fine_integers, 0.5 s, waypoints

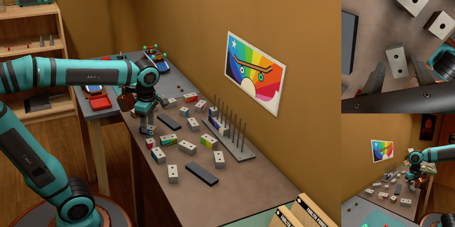R 381 -37 35, 0 0 -100, -81 -58 0, 50. Camera -141 -1042 801, 45 72 -53, 85 -53 0
38061,-3670,3537,-27952,14327,47,5014

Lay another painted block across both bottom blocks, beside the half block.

38059,-3703,2881,-27948,14324,30,1014
